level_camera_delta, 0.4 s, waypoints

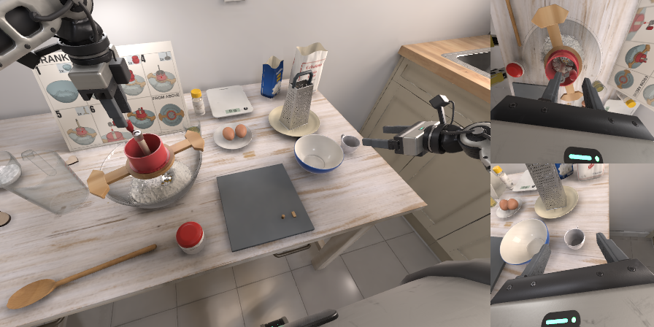R 388 403 446, -45 56 70, 84 0 54, 88. L -267 270 367, -4 100 2, -18 -3 98, 40. Base. Head -16 50. Camera 520, 0 76 64, 100 0 0

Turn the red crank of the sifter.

R500500500 L506486490509541522500 B500500500
